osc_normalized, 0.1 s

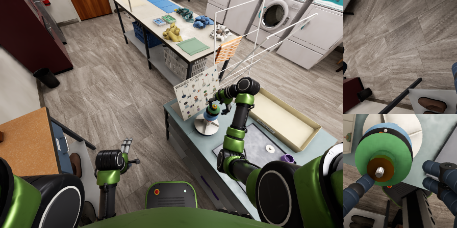R 542 -292 269, 0 0 -100, -51 -86 0, 59, tips 0 -40 145, 12 35 146, -12 36 146. L 316 225 192, 64 -1 -77, -77 1 -64, 126, tips 0 75 145, 12 -74 147, -12 -74 147. Base. Camera 101 -1 915, 54 -2 -84, -3 -100 0

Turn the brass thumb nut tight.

[0.020, 0.024, -0.004, -0.001, 0.002, 0.009, 0.06, 0.000, 0.000, 0.000, 0.000, -0.008, 0.000, 0.000, -0.013, 0.000, 0.000, 0.000, 0.000, 0.000, 0.000, 0.000, -1.00, 0.000, 0.000, 0.000, 0.000, 0.000, 0.000, 0.000, 0.000, 0.000, 0.000, 0.000, 0.000]
